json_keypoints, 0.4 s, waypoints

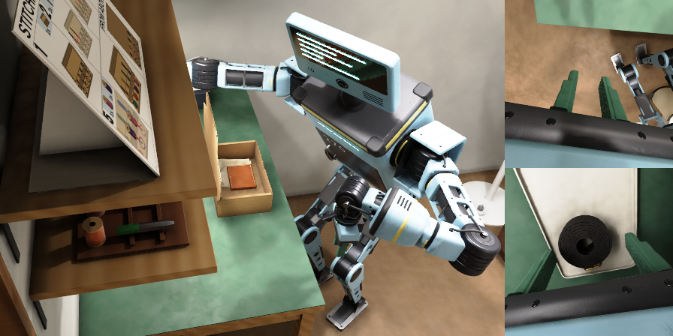R 571 -662 48, 2 -1 -100, 78 -63 2, 96. L 411 245 113, 0 0 -100, -60 -80 0, 30. Base. Camera 1229 753 1255, -50 -53 -68, -76 65 5
{"right": {"points": [568.6, -660.8, 167.6, 526.3, -625.8, 46.2, 616.4, -698.2, 49.0]}, "left": {"points": [411.4, 245.0, 233.3, 396.0, 224.7, 113.4, 425.9, 264.7, 113.2]}, "base": [0.0, 0.0, 0.000]}

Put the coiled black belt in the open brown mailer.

{"right": {"points": [569.2, -660.0, 142.8, 527.0, -625.0, 21.4, 617.1, -697.3, 24.2]}, "left": {"points": [411.5, 244.9, 233.2, 396.0, 224.6, 113.4, 425.9, 264.7, 113.1]}, "base": [0.1, 0.2, 0.000]}
